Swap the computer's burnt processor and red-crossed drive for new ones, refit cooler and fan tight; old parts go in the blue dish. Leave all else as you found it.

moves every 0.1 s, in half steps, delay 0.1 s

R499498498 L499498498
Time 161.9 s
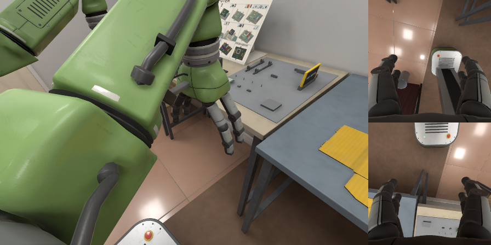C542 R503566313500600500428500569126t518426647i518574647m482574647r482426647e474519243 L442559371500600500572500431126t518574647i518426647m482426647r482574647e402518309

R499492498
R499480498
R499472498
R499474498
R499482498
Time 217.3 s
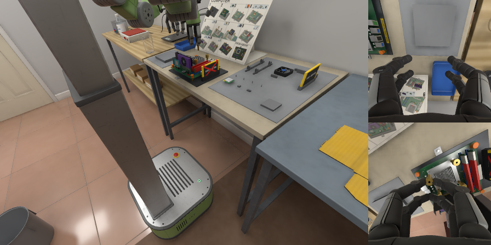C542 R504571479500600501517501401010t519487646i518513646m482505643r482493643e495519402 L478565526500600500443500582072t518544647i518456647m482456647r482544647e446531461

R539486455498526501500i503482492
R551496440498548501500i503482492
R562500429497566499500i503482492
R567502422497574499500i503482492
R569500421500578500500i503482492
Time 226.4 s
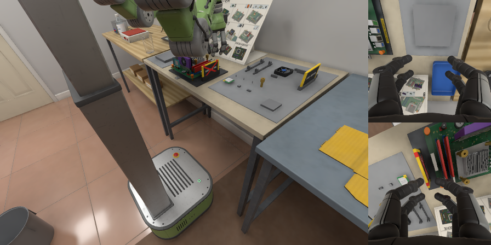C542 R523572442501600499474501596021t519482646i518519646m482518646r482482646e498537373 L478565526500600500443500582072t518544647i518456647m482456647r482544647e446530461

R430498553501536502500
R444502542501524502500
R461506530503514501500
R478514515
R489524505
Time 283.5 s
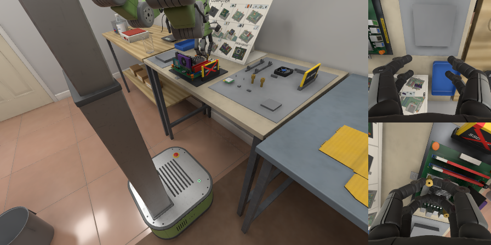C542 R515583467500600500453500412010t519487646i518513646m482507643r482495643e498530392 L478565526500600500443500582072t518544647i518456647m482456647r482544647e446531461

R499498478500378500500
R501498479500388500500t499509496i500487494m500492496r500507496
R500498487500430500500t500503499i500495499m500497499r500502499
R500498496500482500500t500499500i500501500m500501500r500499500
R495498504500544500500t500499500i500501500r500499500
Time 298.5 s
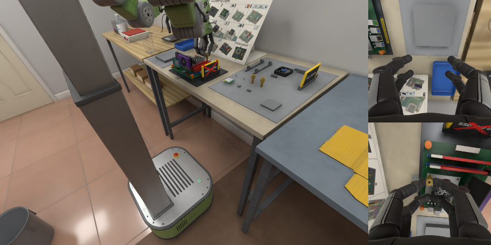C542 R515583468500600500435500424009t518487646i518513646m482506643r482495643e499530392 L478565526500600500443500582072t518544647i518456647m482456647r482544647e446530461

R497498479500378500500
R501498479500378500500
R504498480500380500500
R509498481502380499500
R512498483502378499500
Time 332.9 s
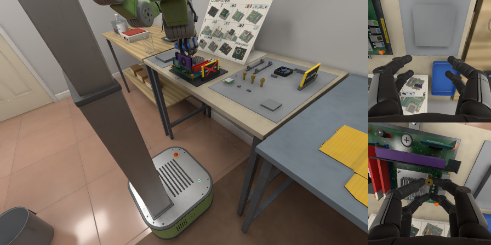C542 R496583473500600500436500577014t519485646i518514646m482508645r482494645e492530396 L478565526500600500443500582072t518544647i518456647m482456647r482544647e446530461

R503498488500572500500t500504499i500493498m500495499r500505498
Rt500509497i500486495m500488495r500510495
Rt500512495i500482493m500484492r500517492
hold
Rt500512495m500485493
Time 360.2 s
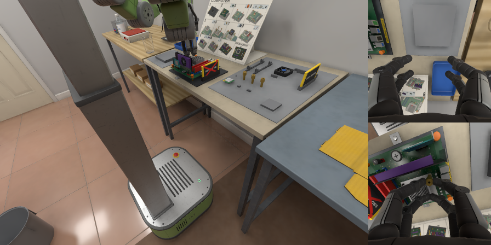C542 R496583471500600500462500592010t519487645i518512646m482506644r482495645e492531395 L478565526500600500443500582072t518544647i518456647m482456647r482544647e446530461

R495498503501454502500t500502499i500496499m500497499r500503499
R499498498503488501500t501500500i500501500m500501500r500499500
R503498492502530499500t500499500r500499500
R506500489500564500500t500501500
R505500487500578500500t500500499
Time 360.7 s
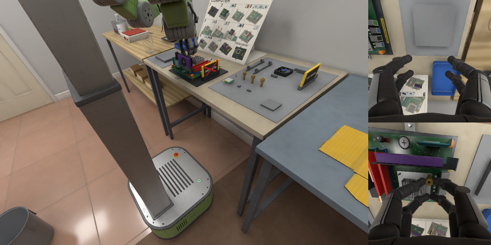C542 R496583472500600500439500579013t519485646i518514646m482508645r482493645e492531395 L478565526500600500443500582072t518544647i518456647m482456647r482544647e446530461

R505498487500574500500t499499500m500502501r500499501
R502498490500548500500t499504499i500492498m500495499r500506498
R501498497500508500500t499510497i500485494m500488495r500513494
R497498504500452500500t500512495i500481491m500484492r500517491
R494496510500406500500i500482492r500515492
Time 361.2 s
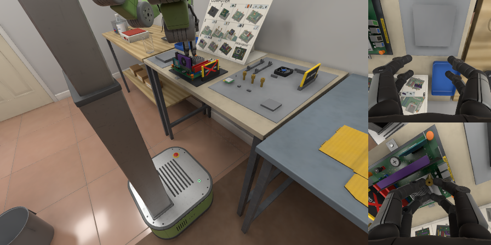C542 R496583470500600500482500598011t518486646i518514646m482507645r482495645e492532394 L478565526500600500443500582072t518544647i518456647m482456647r482544647e446530461

R491494513500384500500t500512495i500481492m500485492r500516492
R487494510500388500500
R491494504500428500500
R496494500500472500500r500515492
Rt500510496i500485494m500487494r500513494
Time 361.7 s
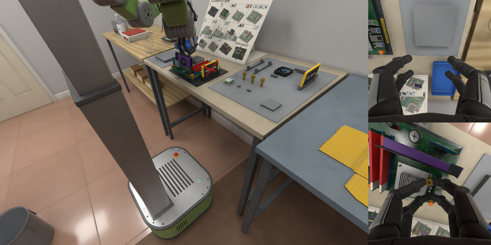C542 R494582473500600500414500552010t518487645i518513646m482506644r482496645e491529397 L478565526500600500443500582072t518544647i518456647m482456647r482544647e446530461

Rt500506498i500491496m500493497r500507497
Rt500504499i500493497m500495498r500505498
hold
R500496496
R500486496i500493498
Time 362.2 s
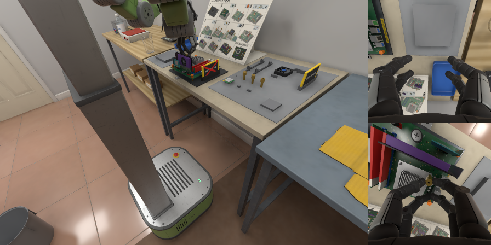C542 R494582474500600500413500550011t518486646i518513646m482507645r482495645e491529397 L478565526500600500443500582072t518544647i518456647m482456647r482544647e446530461

R501476497
R499464498
R499456498
R504450494
R512452488t500506498i499492497m500494498
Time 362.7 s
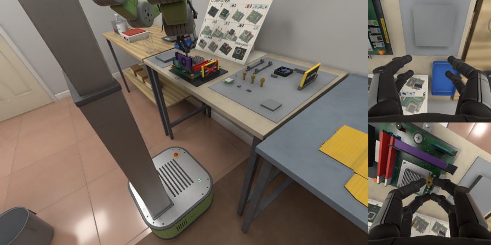C542 R494575473500600500413500550011t518486646i518513646m482507645r482495645e491528398 L478565526500600500443500582072t518544647i518456647m482456647r482544647e446530461

R525466477500500500500t500507497i499491496m500493497r500507497
R538480469t500508497i499489496m500491496r500509496
R555492457t501509496i499487495m500489495r500511495
R570498447t501510496i499485494m500487494r500513494
R579502438t500511495i499484493m500486493r500514493
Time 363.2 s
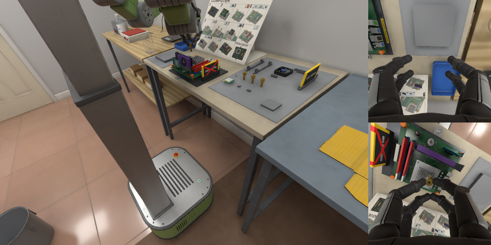C542 R502567467500600501413500550011t518487646i518513646m482507645r482495645e494527393 L478565526500600500443500582072t518544647i518456647m482456647r482544647e446530461

R586502433t500513495i499482492m500484492r500516492
R589502431t500512495i499482492r500515492
R589502431i499482492
R589502431i499483493m500485493r500514493
R587502432499502498500
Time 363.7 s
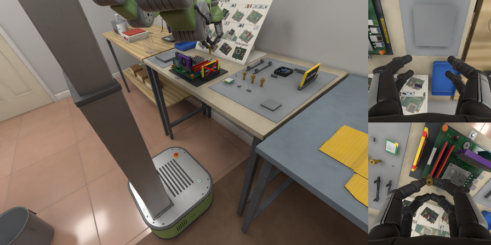C542 R525568451500600501413499550010t519487646i518513646m482506645r482496645e501529381 L478565526500600500443500582072t518544647i518456647m482456647r482544647e446530461

R584504434t500511495i499484493m500486493r500513493
R576506440t500510496m500487494
R559514452i499485494r500513494
R546524465i499485494
R529542477t500507497i499490496m500492496r500508496e504510489
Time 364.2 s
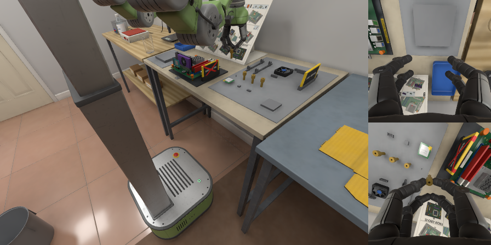C542 R546569435500600501414499551010t519487646i518513646m482507645r482496645e505530374 L478565526500600500443500582072t518544647i518456647m482456647r482544647e446530461

R517552485t500503499i499494498m500496499r500504499
R507550492t500505498i499493497m500495498r500505498
R503538496t500506498i499491497m500492497r500507497
R498520496t500508497i499489496m500491496r500509496
Rt500506498i499491497m500493497r500507497
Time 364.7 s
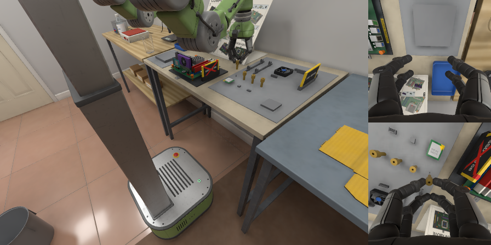C542 R550581432500600500414500551011t518486646i518513646m482507645r482495646e505534371 L478565526500600500443500582072t518544647i518456647m482456647r482544647e446530461

Rt500504498i499495498m500497498r500504498
R499500498t500503499m500497499r500503499
hold
Rt500504498i499494498m500495498r500504498
hold
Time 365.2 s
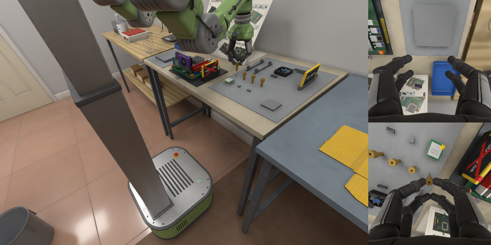C542 R550582432500600500414500551012t518486646i518514646m482508646r482495646e505534371 L478565526500600500443500582072t518544647i518456647m482456647r482544647e446530461

hold
Ri499493498r500505498
Rt500505498i499492497m500494497r500506497
Ri499492497
R499498498t500506498i499492497
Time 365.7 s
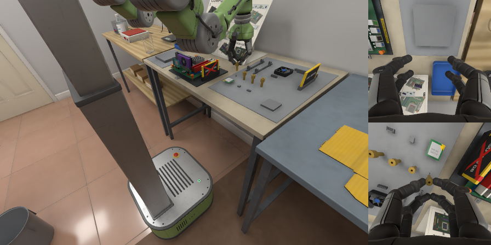C542 R550582432500600500414500551011t518486646i518513646m482507645r482495645e505534371 L478565526500600500443500582072t518544647i518456647m482456647r482544647e446530461

Ri499492497
hold
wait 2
R499510498
R500520500
R500520500
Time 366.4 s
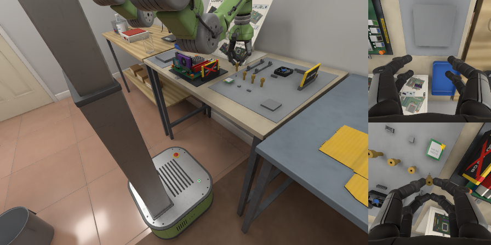C542 R550584432500600500414500551011t518487646i518513646m482507645r482495645e505535371 L478565526500600500443500582072t518544647i518456647m482456647r482544647e446530461

R499516498
R498510496
R499502498
hold
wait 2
R499504498
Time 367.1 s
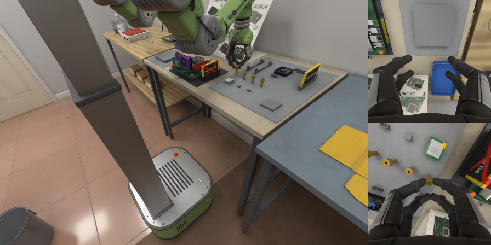C542 R550587433500600500414500551011t518487646i518513646m482507645r482495645e504536371 L478565526500600500443500582072t518544647i518456647m482456647r482544647e446530461

R498508496
R498510496
R501510497
R501510497
R499508498
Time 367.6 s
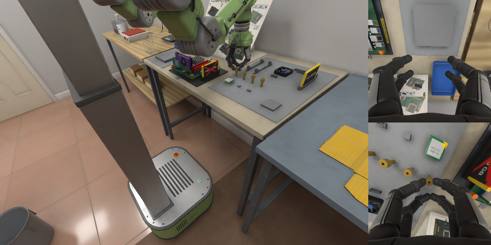C542 R550589432500600500414500551011t518487646i518513646m482507645r482495645e504536371 L478565526500600500443500582072t518544647i518456647m482456647r482544647e446530461

R499504498
R499502498
hold
Ri499491497m500493497r500507497
Rt500505498i499492497m500494497r500506497
Rt500502499i500497499m500498499r500502499
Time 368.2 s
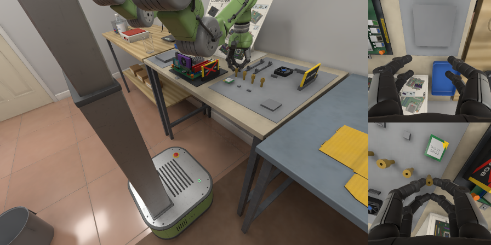C542 R550590432500600500414500551011t518487646i518513646m482507645r482495645e504536371 L478565526500600500443500582072t518544647i518456647m482456647r482544647e446530461

Rt500499500i500501500m500501500r500499500
Rt500499500i500502500m500501500r500499500
R499496498t500498500i500502500m500502500r500498500
R499478498t500498500i500502500m500502500r500497500
R499456498t500496500i500503500m500504500r500496500
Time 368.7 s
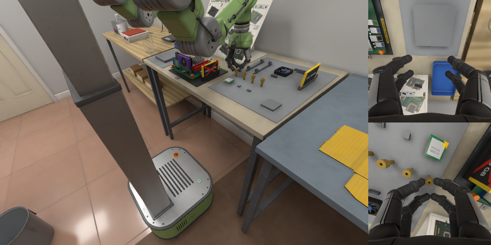C542 R550590433500600500414500551015t518484646i518515646m482509645r482493645e504536371 L478565526500600500443500582072t518544647i518456647m482456647r482544647e446530461

R499440498t500498500m500507500r500491500
R497434499m500507501r500491501
R491440504
R481454511t500498501i500503500m500505501r500494501
R470472521498504501500
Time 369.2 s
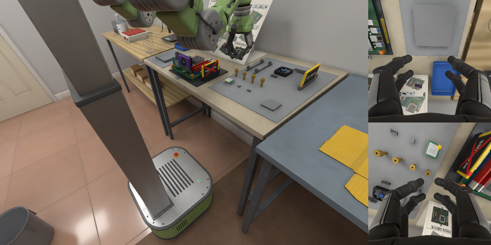C542 R549575433501600501414500551021t518482646i518518646m482517646r482483646e505532372 L478565526500600500443500582072t518544647i518456647m482456647r482544647e446530461

R460484528499508503500t500497500i500503500m500504500r500496500
R455492532501512502500t500497500i500503500m500504500r500496500
R454498533500514500500
R454498533500516500500t500496500i500505500m500505500r500495500
R454498533500516500500t500497500i500503500m500503500r500497500
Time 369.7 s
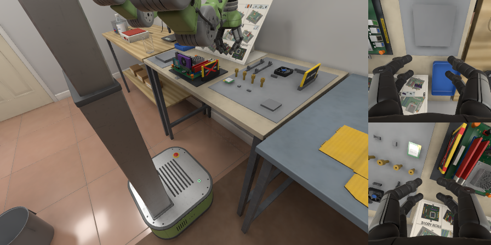C542 R538572442500600500419500559029t518477647i518523646m482522646r482477647e503531376 L478565526500600500443500582072t518544647i518456647m482456647r482544647e446530461

R454498533501516502500t500495500i500505500m500506500r500495500
R454498533503514501500t500497500i500502500m500503500r500498500
R454498533503514501500t500494500i500506500m500506500r500495500
R454498533500514500500t500498500i500503500m500502500r500497500
R454498533500516500500t500494500i500506500m500506500r500494500
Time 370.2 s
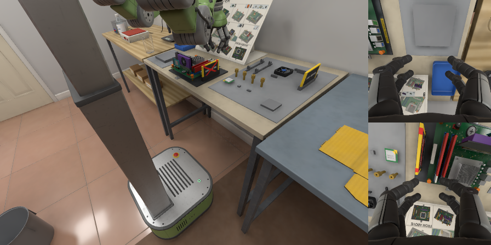C542 R526572451500600500428500569043t518470647i518529647m482529646r482471647e501532381 L478565526500600500443500582072t518544647i518456647m482456647r482544647e446530461

R454498533501516502500t500498500i500503500m500503500r500497500
R454496533503514501500t500494500i500506500m500506500r500494500
R455496532502514499500t500498500i500503500m500503500r500497500
R455498532500516500500t500494500i500506500m500506500r500493500
R455500532501514502500t500498500i500503500m500503500r500497500
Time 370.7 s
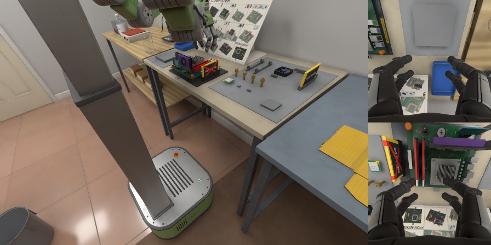C542 R514571461501600500438501579054t518465647i518535647m482535646r482465647e498531387 L478565526500600500443500582072t518544647i518456647m482456647r482544647e446530461

R460508528501508502500t500496500i500504500m500504500r500496500
R467518520503504501500
R479530512
R489540505
R497548499500500500500
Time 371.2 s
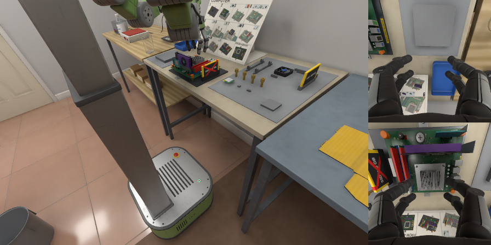C542 R505577467500600500443500582063t518460647i518539647m482539646r482461647e495531392 L478565526500600500443500582072t518544647i518456647m482456647r482544647e446530461

R499552498
R499546498
R498534496
R500516496
hold
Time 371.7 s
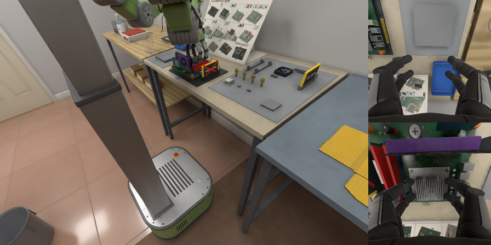C542 R505588467500600499443501582063t518460647i518539647m482539646r482460647e495533391 L478565526500600500443500582072t518544647i518456647m482456647r482544647e446530461

hold
hold
Rt500505500i500495500m500495500r500505500
hold
Rt500505500i500495500m500495500r500505500
Rt500505500i500495500m500495500r500505500
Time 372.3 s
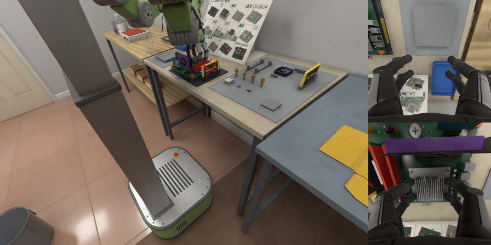C542 R505588467500600500443500582056t518464647i518536647m482536646r482464647e495534391 L478565526500600500443500582072t518544647i518456647m482456647r482544647e446530461

Rt500505500i500495500m500495500r500505500
Rt500504499i500495499m500495499r500505499
Rt500512497i500482496m500482496r500518496
Rt500521494i500470491m500470491r500529491
R499498498t500524492i500466488m500466488r500533488
Rt500523493m500467489
Rt500522493i500468489m500468489r500531489
Rm500469490
Rt500521494i500469490r500530490
R499494498
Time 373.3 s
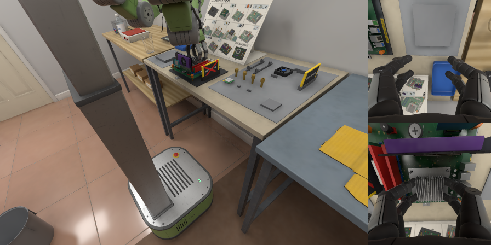C542 R505589467500600500443500582048t518468646i518532646m482532646r482469646e495534391 L478565526500600500443500582072t518544647i518456647m482456647r482544647e446530461

R499486498
R499478498
R501476497
R500476496
R501476497
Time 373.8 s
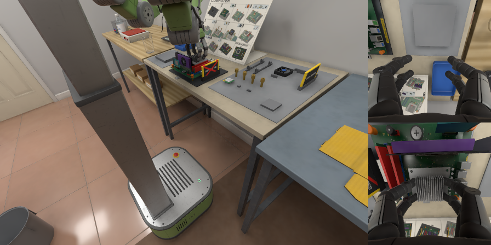C542 R505585467500600500443500582048t518468646i518532646m482532646r482468646e495533391 L478565526500600500443500582072t518544647i518456647m482456647r482544647e446530461

R499472498t500520494i500470490m500470490r500529490
R499466498
R500456496 L505498487t500498500i500503500m500503500r500497500
R505446491 L512500470t500492499i500512499m500512499r500488499
R512446483 L520500453t500496494i500504494m500504494r500496494
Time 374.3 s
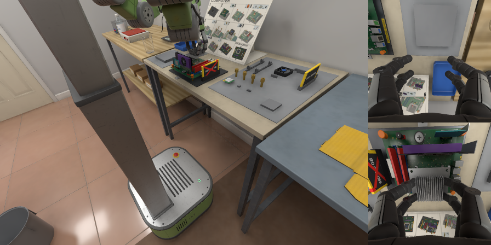C542 R505576467500600500443500582048t518468646i518532646m482532646r482468646e495531392 L479565524500600500443500582069t518543647i518458647m482458647r482542647e446530460

R521460475 L526500442t500491499i500513498m500513498r500487498
R534476460 L530500437t500503498i500495498m500495498r500505498
R549490444e507502486 L532502436t500500494i500498494m500498494r500502494e494492463
R562498431 L530502437
R571502420 L530502437t500498494i500501493m500501493r500499493
